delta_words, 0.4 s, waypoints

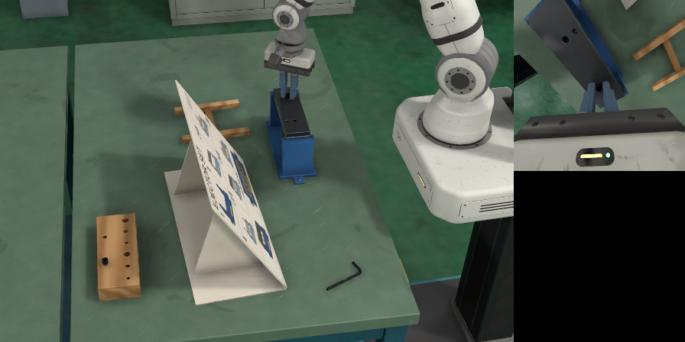R 89 1213 1677, 1 100 0, -94 1 34, 12. Base. Camera 2195, 1 66 75, 100 -1 0

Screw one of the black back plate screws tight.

R left 1 up 1 away 1 cw 50 close 12 B500500500
